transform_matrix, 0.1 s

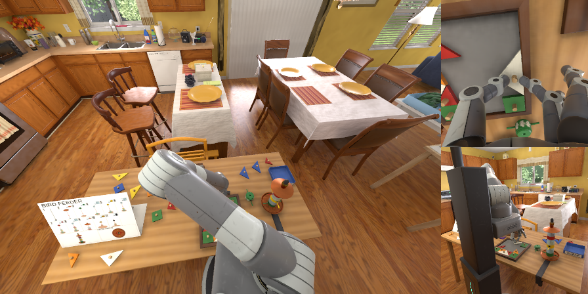R 388 214 46, 6 0 -100, 100 8 6, 18, tips 0 -22 175, 30 99 173, 0 20 178, -30 103 173. Base. Camera 18 165 992, 66 7 -75, 11 -99 0
matrix: -0.077 0.995 0.058 0.388 0.997 0.077 0.003 0.214 -0.001 0.058 -0.998 0.046; gripper: 0.018; thumb: 0.000 -0.022 0.175; index: 0.030 0.099 0.173; middle: 0.000 0.020 0.178; ring: -0.030 0.103 0.173
base: 0.000 0.000 0.000

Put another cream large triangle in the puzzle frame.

matrix: -0.077 0.995 0.058 0.389 0.997 0.077 0.004 0.213 -0.001 0.058 -0.998 0.058; gripper: 0.024; thumb: 0.000 -0.026 0.176; index: 0.030 0.118 0.161; middle: 0.000 0.022 0.178; ring: -0.030 0.119 0.162
